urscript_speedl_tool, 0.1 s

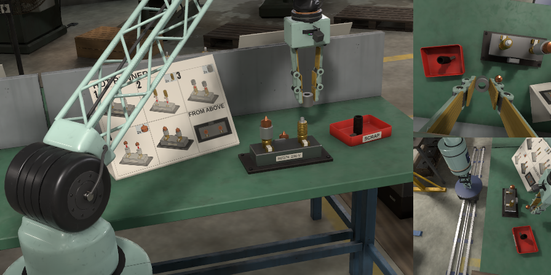R 268 687 1775, 1 100 1, -98 1 -18, 37. Camera 1691, -3 42 91, 100 7 0

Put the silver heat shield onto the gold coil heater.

speedl(in_tool([0.166, 0.080, -0.105, 0.00, 0.00, 0.00]), a=5)
rq_move(214)
